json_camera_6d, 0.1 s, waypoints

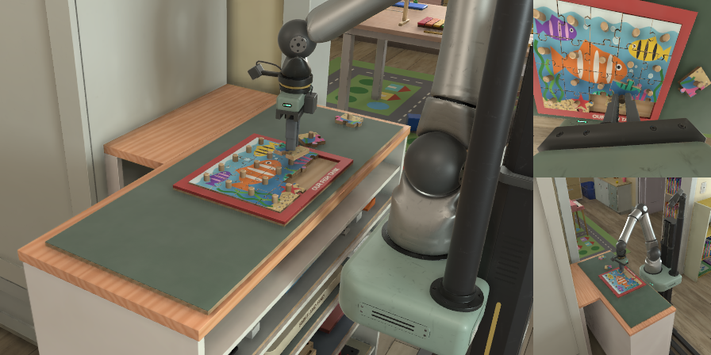R 54 -74 1359, -3 88 48, 29 -45 84, 11. Base. Camera 643, 3 -89 -46
{"arm": {"position": [0.054, -0.074, 1.359], "rotation": [-0.956, -0.164, 0.244, 0.293, -0.450, 0.844], "gripper": 0.011}, "base": [0.000, 0.000, 0.000]}

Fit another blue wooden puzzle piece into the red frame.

{"arm": {"position": [0.069, -0.043, 1.316], "rotation": [-0.986, -0.103, 0.129, 0.162, -0.458, 0.874], "gripper": 0.000}, "base": [0.000, 0.000, 0.000]}
